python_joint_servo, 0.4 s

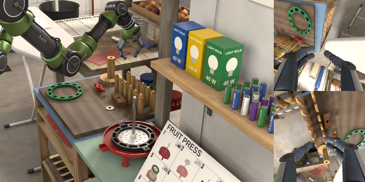R joints -28 35 84 -19 -83 -146, 655 57 1050, 1 10 -100, -99 14 0, 35, tips 0 -27 145, 12 25 146, -12 25 146. L joints 53 -7 139 0 -100 -126, 349 450 1034, 46 -26 -85, -4 95 -31, 24, tips 0 21 146, 12 -20 147, -12 -20 147. Torso joints 681. Base. Camera -115 -1528 1773, 41 79 -46, 90 -44 3
right.servo_j([-0.487, 0.619, 1.461, -0.325, -1.449, -2.546])
right.gripper.move(0.035)
right.move_thumb(0.000, -0.027, 0.145)
right.move_index(0.012, 0.025, 0.146)
right.move_middle(-0.012, 0.025, 0.146)
left.servo_j([0.917, -0.115, 2.419, 0.005, -1.749, -2.207])
left.gripper.move(0.024)
left.move_thumb(0.000, 0.021, 0.146)
left.move_index(0.012, -0.020, 0.147)
left.move_middle(-0.012, -0.020, 0.147)
torso.move(0.681)
base.move(0.000, 0.000, 0.000)

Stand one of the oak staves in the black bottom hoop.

right.servo_j([-0.480, 0.747, 1.078, -0.200, -1.164, -2.595])
left.servo_j([0.917, -0.116, 2.422, 0.006, -1.750, -2.208])
left.move_thumb(0.000, 0.020, 0.146)
